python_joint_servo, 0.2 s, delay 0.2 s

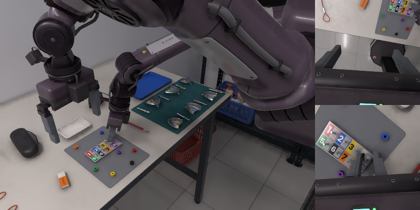R joints 85 -16 -115 45 -53 4 121, 581 147 24, 24 18 -96, 59 -81 -1, 23. L joints -28 134 26 105 -69 34 132, 464 344 261, 0 0 -100, 0 -100 0, 110. Torso joints 766. Camera 56 604 609, 48 -68 -56, -82 -57 0
right.servo_j([1.479, -0.277, -2.016, 0.788, -0.933, 0.078, 2.109])
right.gripper.move(0.023)
left.servo_j([-0.481, 2.331, 0.454, 1.839, -1.213, 0.585, 2.305])
left.gripper.move(0.110)
torso.move(0.766)

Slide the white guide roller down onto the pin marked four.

right.servo_j([1.487, -0.274, -2.010, 0.796, -0.939, 0.077, 2.110])
right.gripper.move(0.019)
left.servo_j([-0.479, 2.330, 0.454, 1.840, -1.213, 0.585, 2.305])
